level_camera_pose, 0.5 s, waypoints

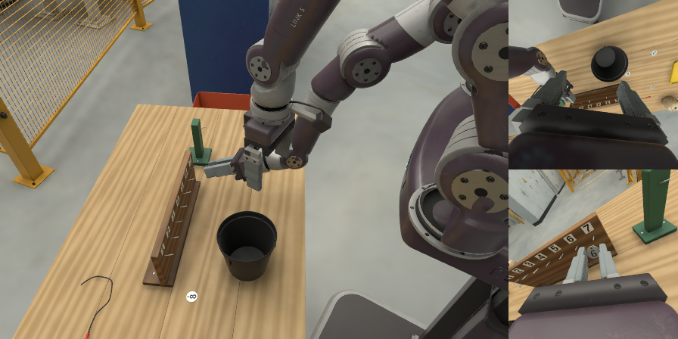R -108 682 669, -93 35 9, 21 32 92, 24. L 30 497 496, 0 100 0, -53 0 -85, 94. Camera 782, 0 71 70, 100 0 0
R473671417407535509521532592024 L507624374500600500447500415094

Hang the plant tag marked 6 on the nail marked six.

R473673407408538509522532592019
